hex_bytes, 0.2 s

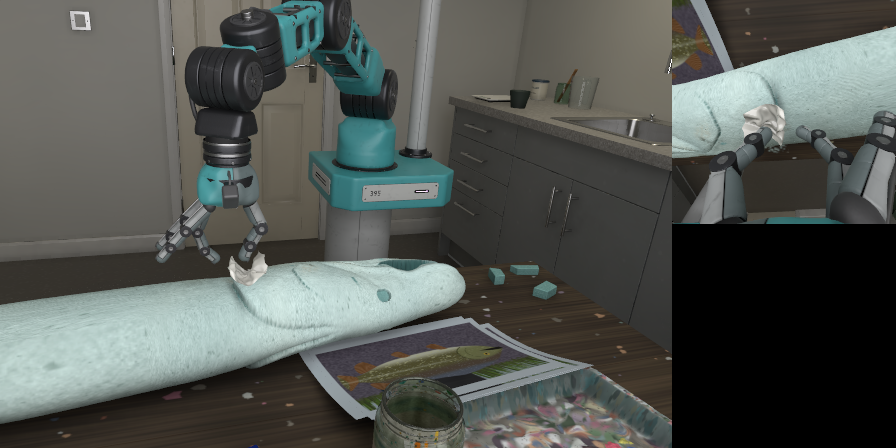R -131 289 645, -1 100 -1, -96 -1 -28, 24, tips 0 -20 122, 19 86 109, 0 19 123, -19 87 108. Camera 455, 2 35 94, 100 -5 0

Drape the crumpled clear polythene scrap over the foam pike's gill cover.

7B07CA66E800800800A498007AE800800800800800853800800800800
